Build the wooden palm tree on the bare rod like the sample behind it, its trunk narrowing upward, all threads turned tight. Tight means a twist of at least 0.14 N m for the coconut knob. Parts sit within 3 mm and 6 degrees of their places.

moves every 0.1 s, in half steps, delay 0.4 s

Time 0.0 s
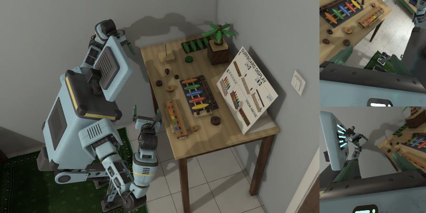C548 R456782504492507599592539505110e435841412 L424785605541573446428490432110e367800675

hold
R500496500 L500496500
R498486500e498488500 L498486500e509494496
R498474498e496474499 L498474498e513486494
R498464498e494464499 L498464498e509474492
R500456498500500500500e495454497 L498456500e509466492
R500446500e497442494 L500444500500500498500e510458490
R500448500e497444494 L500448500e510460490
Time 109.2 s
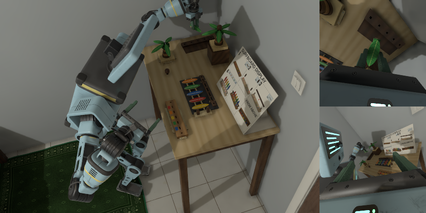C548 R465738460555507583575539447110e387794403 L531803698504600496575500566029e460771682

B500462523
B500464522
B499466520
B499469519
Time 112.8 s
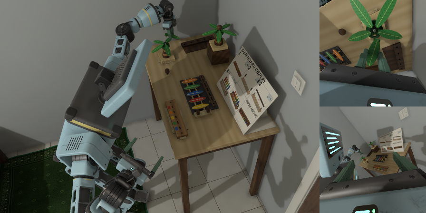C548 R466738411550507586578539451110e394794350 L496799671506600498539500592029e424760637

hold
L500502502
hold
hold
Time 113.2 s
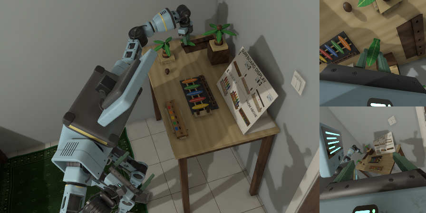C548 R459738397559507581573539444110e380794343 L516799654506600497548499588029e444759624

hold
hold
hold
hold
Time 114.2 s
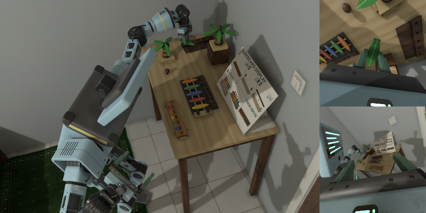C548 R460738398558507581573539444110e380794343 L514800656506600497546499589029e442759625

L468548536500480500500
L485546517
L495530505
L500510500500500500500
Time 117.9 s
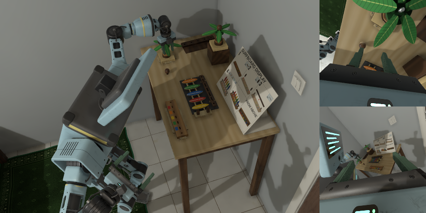C548 R459738398558507581573539444110e380794343 L484812647501600499592499539052e411754623

L498546490500510500500e505510503
L499522496
hold
hold
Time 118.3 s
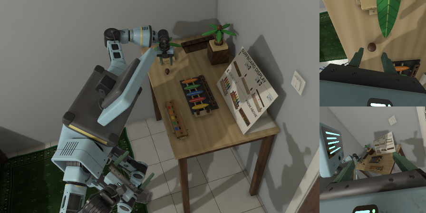C548 R459738398558507581573539444110e380794343 L480829637500600500599500485052e406757623

hold
L498520502
L496538503
L498542502
L500532500
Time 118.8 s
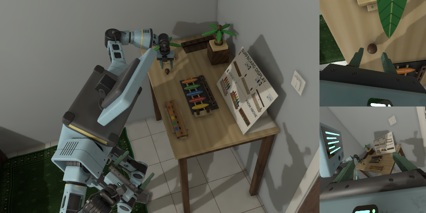C548 R459738398558507581573539444110e380794343 L480833636500600500599500483052e407759623

L500518500
hold
hold
hold
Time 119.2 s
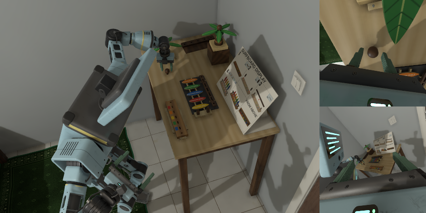C548 R459738398558507581573539444110e380794343 L480839636500600500599500483052e408759624

L500500500500500502475
hold
L500500500500500500500
hold
hold
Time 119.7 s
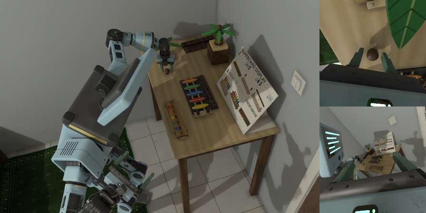C548 R459738398558507581573539444110e380794343 L480841636500600500599500483052e409760624

hold
L490484502500492500495e485502497
L474456503500480500500e464492490
L450434513500456500500e441476480
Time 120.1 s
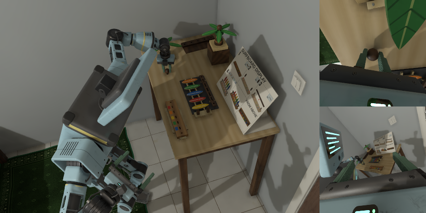C548 R459738398558507581573539444110e380794343 L480841636500600500599500483031e409760624

L428424529498428500500e430468472
L432424549498408500500e442466472
L457424565498400500500e474468482
L489428575498398502500e514470497
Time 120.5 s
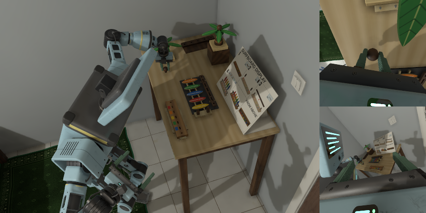C548 R460738399558507581573539444110e380794343 L476835637500600500600500494031e405759623

L519434580498398502500e545474510
L541440582500398502500e568478516
L556444583500398502500e587484519
L560452581500406500500e595492519
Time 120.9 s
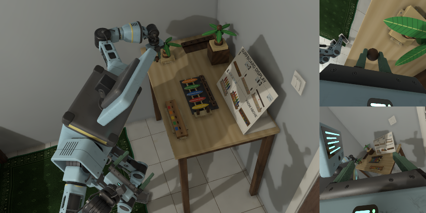C548 R459738398558507581573539444110e380794343 L464819648500600500581500558031e394752618

L559460577500420500500e596502515
L546482565502442500500e586510513
L531510545502466500500e558518508
L515520528502486500500
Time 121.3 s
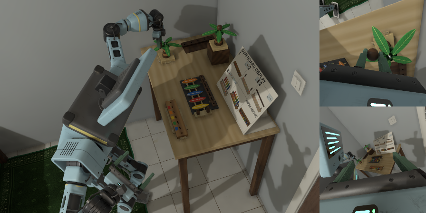C548 R459738398558507581573539444110e380794343 L474805667500600499512501599031e413747622

L504512511
L500504502
hold
hold
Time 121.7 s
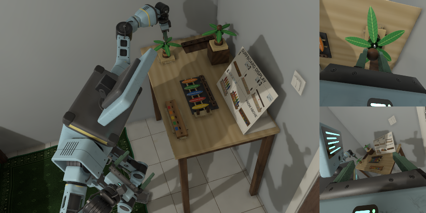C548 R460738398558507581573539444110e380794343 L481804677500600499483501599031e425749624

L492510501
L486520501
L490518500
L498512498
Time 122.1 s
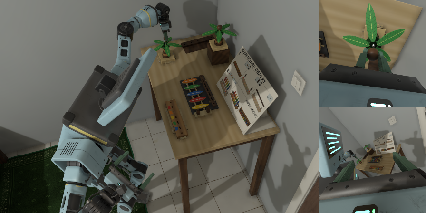C548 R459738398558507581573539444110e380794343 L482805678500600500483500598031e426751624

L500510500
L500510500
L500510500
L500510500
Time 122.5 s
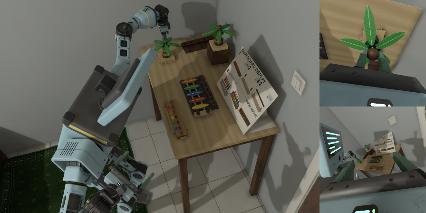C548 R459738398558507581573539444110e380794343 L480808678500600500483500598031e425751624

hold
L500504500
hold
hold
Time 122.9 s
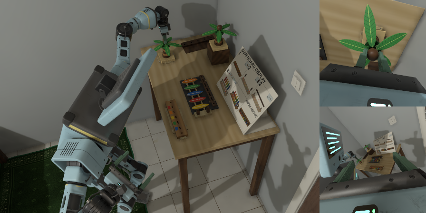C548 R459738398558507581573539444110e380794343 L480810678500600500483500598031e424751624

L500504500500542500500
L500504500500588500500e499512504
L500504500500608500500
L500504500502608500500
L500504500502608500500e499514504
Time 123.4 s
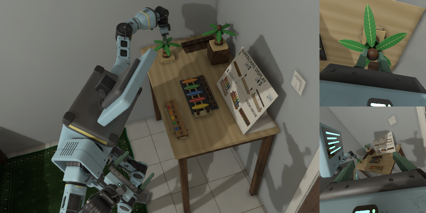C548 R459738398558507581573539444110e380794343 L480810678500600500486500599030e424751624

L500504500502610500500
L500504500502610500500
L500504500502610500500
L500504500500610500500e498514502
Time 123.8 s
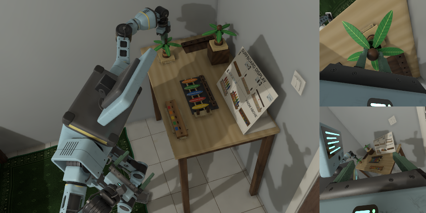C548 R459738398558507581573539444110e380794343 L480811678500600500558500581030e424753625

L500504500500610500500
L500504500502610500500
L500504500502610500500e496510501
L500504500500610500500
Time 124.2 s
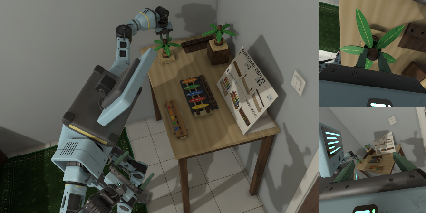C548 R459738398558507581573539444110e380794343 L480811678500600500599500515030e423755625

L500504500500610500500
L500504500500608500500
L500504500502608500500e496510503
L500504500502610500500
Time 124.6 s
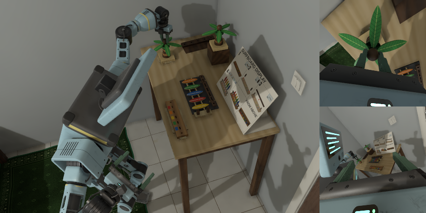C548 R459738398558507581573539444110e380794343 L480811678500600500580500440030e423757626

L500504500500610500500
L500504500500610500500e500510502
L500504500502610500500
L500504500502610500500
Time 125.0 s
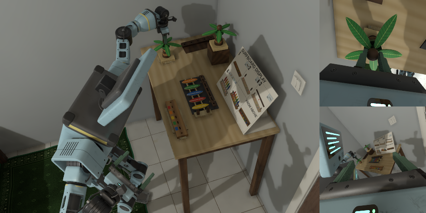C548 R459738398558507581573539444110e380794343 L480811678500600501514501401030e423758626

L500504500500610500500
L500504500500610500500e502508502
L500504500502610500500
L500504500502610500500
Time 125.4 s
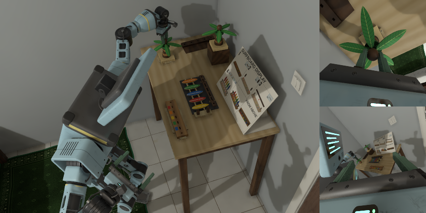C548 R459738398558507581573539444110e380794343 L480811678500600500439500421030e423760626

L500504500500610500500e502508502
L500504500500608500500
L500504500500602498500
L500504500500566498500
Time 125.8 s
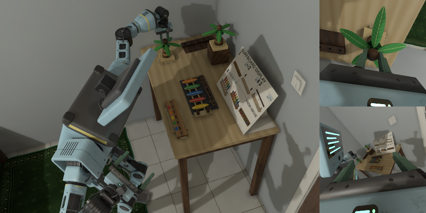C548 R459738398558507581573539444110e380794343 L480811678500600500401500489030e423760626

L502504500500526500500
hold
hold
L500500500500500500500
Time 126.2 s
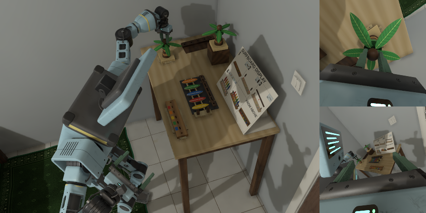C548 R459738398558507581573539444110e380794343 L480811678500600500419500558030e423761626

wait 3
L500502500500492500511
L500502502500478500500
L500504502500442500500
L500502500500404500500
L500500500498384500500e500498500
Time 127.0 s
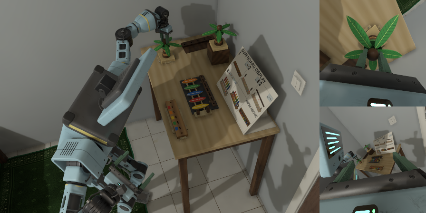C548 R459738398558507581573539444110e380794343 L480811678500600500422500562030e423761626

L500498500498380500500
L500500500498380500500
L500500500500382500500e498494498
L500500500500382500500
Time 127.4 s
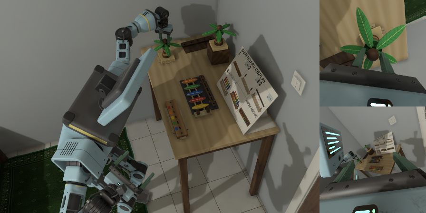C548 R459738398558507581573539444110e380794343 L480811678500600500403500526041e423760626

L500500500498380500500e502496500
L500500500498380500500
L500500500498380500500e500496500
L500500500500380500500
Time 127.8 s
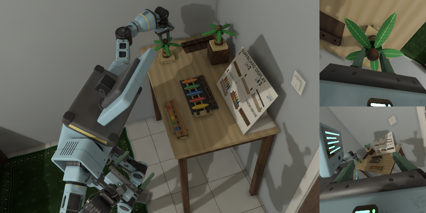C548 R459738398558507581573539444110e380794343 L480811678500600500418500442041e423759626

L500500500500382500500
L500500500498382502500e504496497
L498500500498380500500
L500500500498380500500
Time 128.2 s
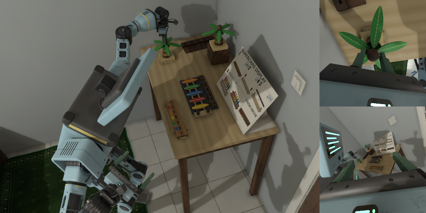C548 R459738398558507581573539444110e380794343 L480811678500600500493500400041e423758626

L498498500498380500500e500492498
L502500500500382500500
L500500500500382502500
L500500500498380502500e506494499
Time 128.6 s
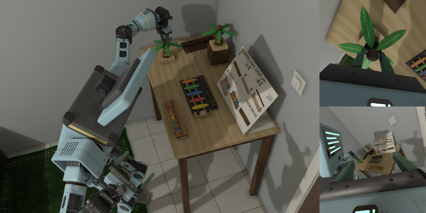C548 R459738398558507581573539444110e380794343 L480811678500600500572500431041e423756626

L500500500498380500500
L500502500498382500500
L498500500500380500500
L500500500500380500500e502490498
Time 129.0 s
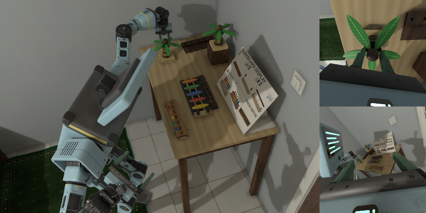C548 R459738398558507581573539444110e380794343 L480811678500600500599500511041e424754625

L500500500498380500500
L502500500498382500500
L500498500498390500500e504488497
L500500500500430500500
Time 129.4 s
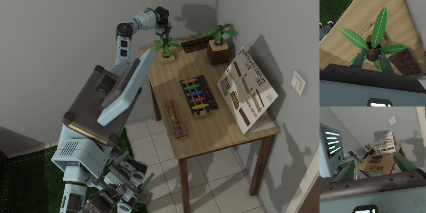C548 R459738398558507581573539444110e380794343 L480811678500600500555500584041e425751624

L500500500500472500500
L500500500
hold
L500500500500508500485
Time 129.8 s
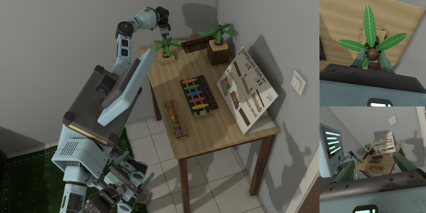C548 R459738398558507581573539444110e380794343 L480811678500600500473500596041e426749624

L500500500500546500500
L498500498502588500500
L498500498502608500500e491514504
L498500498500612500500
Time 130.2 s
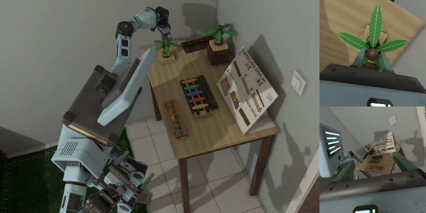C548 R459738398558507581573539444110e380794343 L480811678500600500461500592041e426749624

L500502500500612500495
L500502500502612500500
L500502500502612500500e492514503
L500500500502612500500
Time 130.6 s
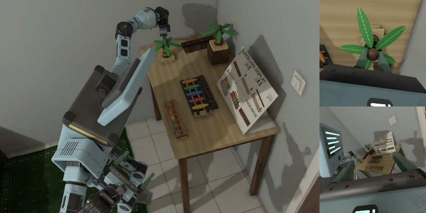C548 R459738398558507581573539444110e380794343 L479811678500600500513500599030e424750624

L500502500502612500500
L500502500502612498500e494512503
L500502500500612498500
L500502500500612498500
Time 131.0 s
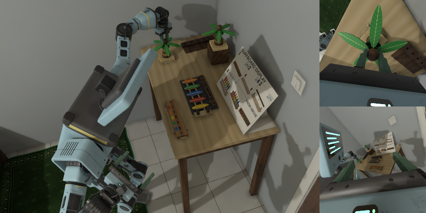C548 R459738398558507581573539444110e380794343 L479811678499600500582501558030e424753625

L500502500500614498500e496508501
L500502500502614498500
L500502500502612498500e497514505
L500500500500610500500
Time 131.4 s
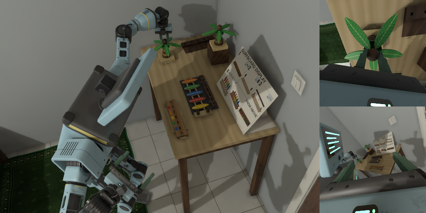C548 R459738398558507581573539444110e380794343 L479811678499600500598501479030e423755625

L500502500500612500500
L500500500500612500500
L500500500502612500500e496508501
L500502500502612498500
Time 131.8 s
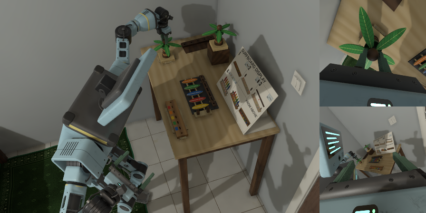C548 R459738398558507581573539444110e380794343 L479811678500600500551500414030e422757626

L500502500502612498500
L500500500502612500500e498510502
L500502500502612500500
L500502500500612500500
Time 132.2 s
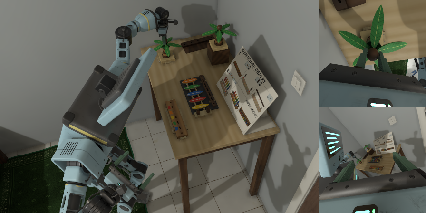C548 R459738398558507581573539444110e380794343 L479811678500600500471500404030e423758626

L500502500500612500500
L500502500502612500500e498508500
L500502500502612498500
L500500500500606498500
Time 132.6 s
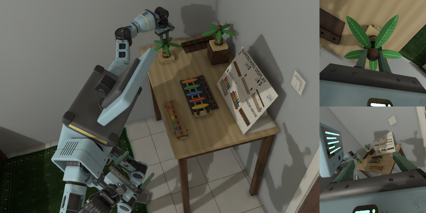C548 R459738398558507581573539444110e380794343 L479811678500600500410500456030e422760626

L500500500500566500500
L500502500500524500500
hold
hold
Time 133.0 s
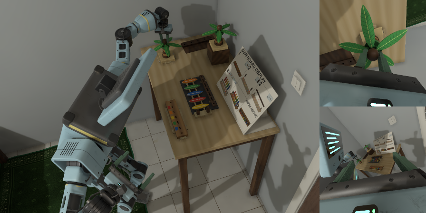C548 R459738398558507581573539444110e380794343 L479811678500600500407500536030e422761626

L500500500500492500511
L500498500500478500500
L500498500500440500500e498504500
L500498498498404500500
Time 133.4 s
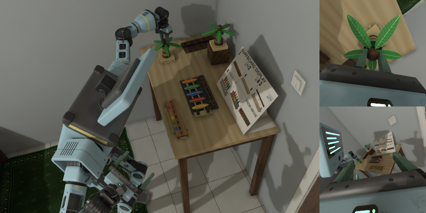C548 R459738398558507581573539444110e380794343 L479811678500600500421500562030e423761626

L500500500498386500500
L500500502500382500500e500496500
L500498500500380500500
L500500498498380500500
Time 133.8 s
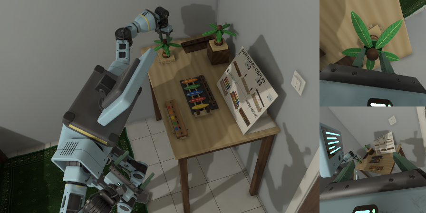C548 R459738398558507581573539444110e380794343 L479811678500600500410500544041e422761626

L500500500498380500500e502496500
L500500502500380500500
L500500500500380500500
L498500500500382500500e496496499
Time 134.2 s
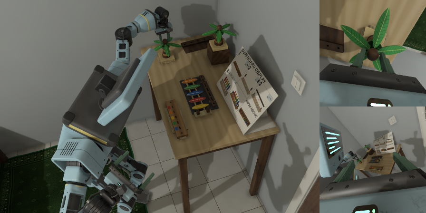C548 R459738398558507581573539444110e380794343 L479811678500600500408500461041e422760626

L498500500498382500500
L500500500498380500500
L500500500498380500500e502492500
L500500500500382500500
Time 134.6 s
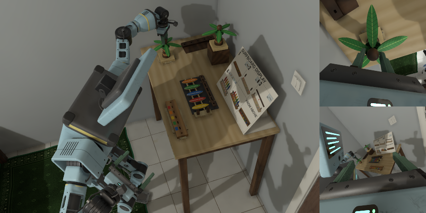C548 R459738398558507581573539444110e380794343 L480811678500600500472500404041e422758626

L500500500500382502500
L500500500498380502500e504494497
L502500500498380500500
L500500500498382500500
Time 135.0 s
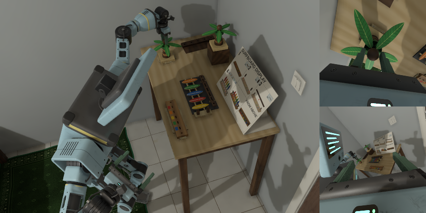C548 R459738398558507581573539444110e380794343 L479811678500600500556500417041e423757626

L500500500500382500500e502488498
L500500500500380500500
L500500500498380500500e502492498
L500500500498380500500
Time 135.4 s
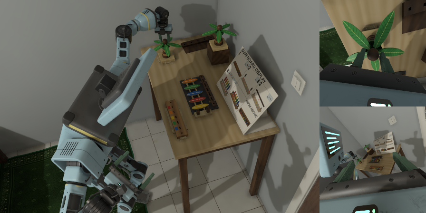C548 R459738398558507581573539444110e380794343 L479811678500600500599500490041e423755625

L500500500498382500500
L500500500498382502500e506492497
L500498500498380500500
L500500500500388500500
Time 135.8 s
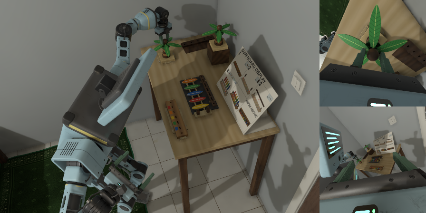C548 R459738398558507581573539444110e380794343 L479811678500600500571500570041e424752625

L498500500500430500500
L500500500500474500500
hold
hold
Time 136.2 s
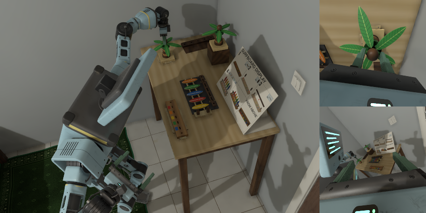C548 R459738398558507581573539444110e380794343 L480811678500600499492501600041e425750624

L500500498500546500485
L500500498500592500500e495516505
L500500500500612500500
L500500500500612500500
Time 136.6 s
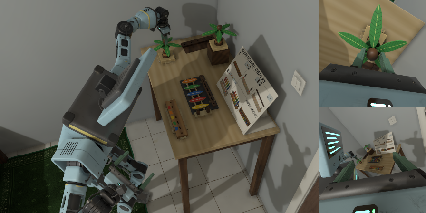C548 R459738398558507581573539444110e380794343 L479811678500600500461500592041e425748624

L500500498502612500494e492514503
L500500498502612500500
L500502498500612500500
L500502500500612500500
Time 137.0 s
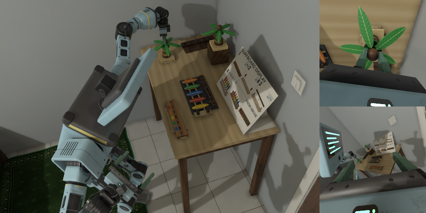C548 R459738398558507581573539444110e380794343 L479811678500600500513500599031e424751624

L500502500500612500500e494516501
L500502498500612498500
L500502498500612498500
L500502498502612500500
